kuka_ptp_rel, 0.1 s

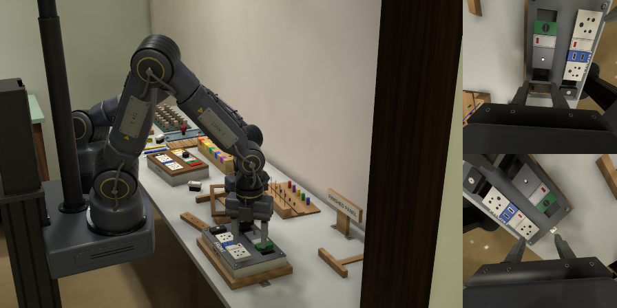R joints 17 15 -15 117 -21 40 -66, 338 -394 870, 0 0 -100, 76 -64 0, 60. L joints -41 74 23 60 -37 69 -18, 400 -245 859, -1 0 -100, -100 0 1, 43. Torso joints 486. Base. Camera -179 -1501 1576, 37 86 -36, 92 -40 -2

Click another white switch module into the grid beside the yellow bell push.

L: GRIP(33.1)
